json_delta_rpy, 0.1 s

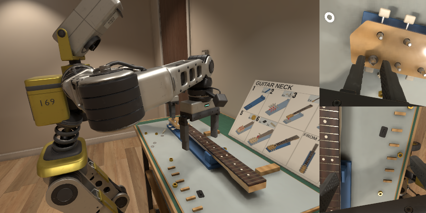R 338 -389 163, -1 0 -100, -98 -19 1, 110. L 489 80 84, 0 -1 -100, -13 -99 1, 25. Base. Camera 39 -797 402, 38 89 -26, 91 -41 -8

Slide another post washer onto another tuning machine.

{"left": {"position": {"x": 5.8, "y": 12.4, "z": 5.2}}}
